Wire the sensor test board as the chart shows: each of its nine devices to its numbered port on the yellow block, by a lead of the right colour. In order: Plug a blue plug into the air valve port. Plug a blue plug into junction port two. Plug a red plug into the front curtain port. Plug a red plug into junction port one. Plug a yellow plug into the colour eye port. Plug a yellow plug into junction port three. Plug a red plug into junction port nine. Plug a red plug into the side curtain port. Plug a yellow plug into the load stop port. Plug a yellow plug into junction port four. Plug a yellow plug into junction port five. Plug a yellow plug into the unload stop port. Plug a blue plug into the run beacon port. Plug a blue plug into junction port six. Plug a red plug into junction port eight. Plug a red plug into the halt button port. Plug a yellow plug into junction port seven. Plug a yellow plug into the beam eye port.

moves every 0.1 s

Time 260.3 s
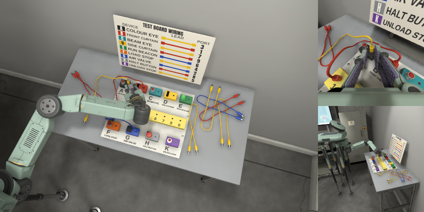C570 R465766374470558576593501536019e393724334

R493464477488502502505
R478460481478504503500
R464466483469507503500
R455481484464509502500e453489512
R452493484462510500500e449496513
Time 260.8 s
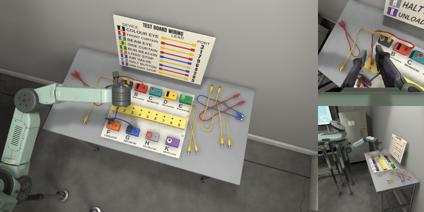C570 R449751363475587542597519518024e378714337

R453500483461512498500e449504513
R454504484462513496500e450504509
R454508484462513494500e448501504
R456510483463513491500e449504502
R456513483463513488500e448513502
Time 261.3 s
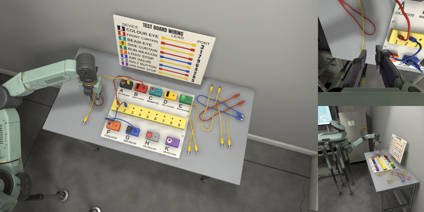C570 R424754354489598481598507482024e349716341

R456520483465513487500e450524502
R458528482467512485500e450527499
R466531482473509486500e458522496
R477532485480506489500e470526498
R488529489487503493500e484525501
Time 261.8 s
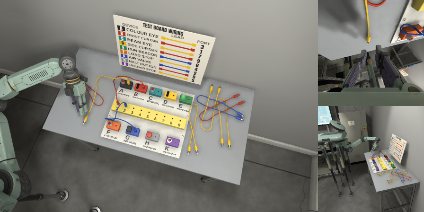C570 R407769345503578438591472469024e326728341

R493525492493501496500e488519500
R497515496
R499507498
hold
hold
hold
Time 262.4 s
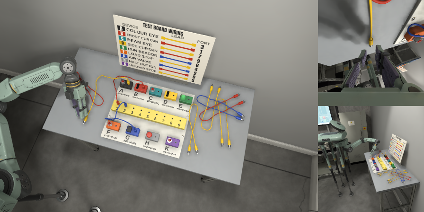C570 R405774343504576435590469470024e323733341

R501506499
R503512498501501499500
R504515498502501499500
R505515499
R504513499501500500500
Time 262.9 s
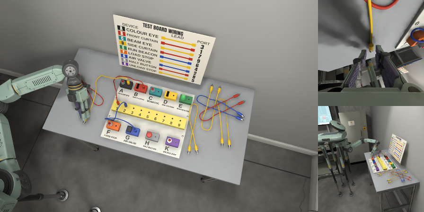C570 R407780342504577436590469469024e323736341

R503510499
R502506499
hold
R501502500500499500496
hold
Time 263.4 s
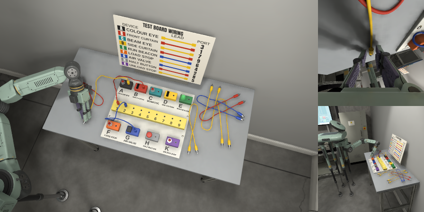C570 R408782342504577437590470469024e324737342

R500502500500500499484
hold
hold
hold
hold
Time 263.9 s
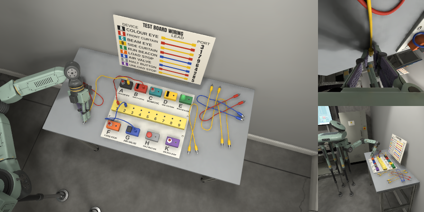C570 R408783342505577437590469469013e323737342

R500500499500500500494
hold
R500500500
hold
hold
R499490501
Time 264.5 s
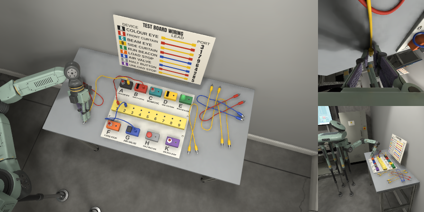C570 R408783342505577437590469469013e323737342

R499479502502500500500
R504467502507499498500
R512459502514498496500
R521453503522497494500
R530452504528496492500
